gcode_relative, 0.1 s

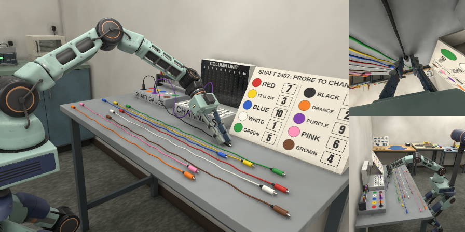R 607 -320 23, -9 -77 -63, 99 -12 0, 23. Base. Camera -111 -848 402, 63 70 -33, 75 -66 3

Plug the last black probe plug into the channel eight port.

G91 G1 X0.0 Y0.0 Z0.0 A-0.3 B-0.1 C0.0 S13.3
